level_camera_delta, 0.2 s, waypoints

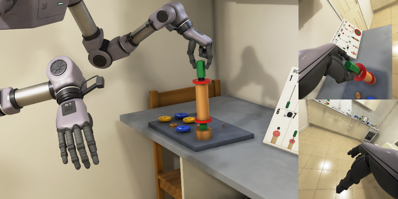R -163 394 1109, 23 97 -7, 7 -9 -99, 96, tips 15 -12 123, 26 105 124, 5 106 125, -16 106 122, -40 102 103. L 169 324 1799, 0 100 0, -94 0 34, 19, tips 14 -22 124, 22 -69 126, 5 -44 64, -12 -42 57, -28 -39 52. Base. Camera 623, -2 24 97, 100 7 0

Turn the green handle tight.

R500500500 L498500501501445500499t500500500i500500500m500501507r500501504l501502504 B500500500
